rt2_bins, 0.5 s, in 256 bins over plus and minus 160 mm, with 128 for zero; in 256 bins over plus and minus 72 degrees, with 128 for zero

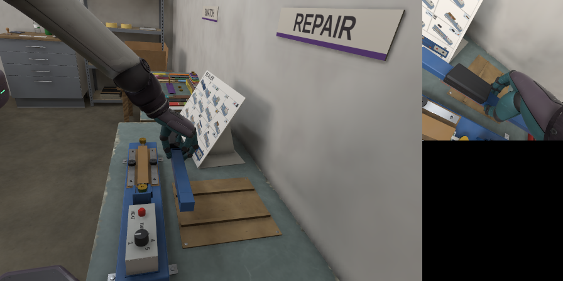R 575 -44 169, -5 0 -100, 100 1 -5, 22, tips 16 27 124, 23 64 125, 7 64 126, -10 43 56, -22 42 51. Base. Camera 497 -621 511, 25 86 -45, 97 -24 8

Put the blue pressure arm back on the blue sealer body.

0 76 194 125 129 134 128 235 128 128 128 128 128 128 128 128 128 128 128 128 128 128 128 128 128 128
